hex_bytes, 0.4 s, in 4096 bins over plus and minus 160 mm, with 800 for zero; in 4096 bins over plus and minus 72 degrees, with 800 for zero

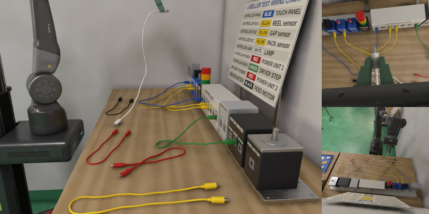R 2 -64 1153, 40 91 3, 5 1 -100, 13. Base. Camera 1242, 0 30 95, 100 1 0

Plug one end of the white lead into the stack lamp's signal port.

80F81280D800800800FFF800800800
